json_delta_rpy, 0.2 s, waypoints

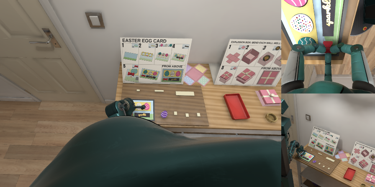R 376 -37 21, 0 0 -100, -64 77 0, 13, tips 0 -16 136, 13 7 137, -12 7 136. Base. Camera 91 -21 812, 44 -15 -88, -32 -95 0

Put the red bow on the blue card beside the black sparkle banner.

{"arm": {"position": {"x": -0.7, "y": 0.2, "z": -6.1}, "rotation": {"roll": 0.0, "pitch": 0.0, "yaw": 0.3}, "grip": 0.00, "thumb": {"thumb_x": 0.0, "thumb_y": 2.3, "thumb_z": -1.6}, "index": {"index_x": -3.1, "index_y": -3.0, "index_z": -2.7}, "middle": {"middle_x": 0.1, "middle_y": -1.0, "middle_z": -0.4}}, "base": {"forward": -0.2, "left": 0.0, "turn_left": 0.0}}
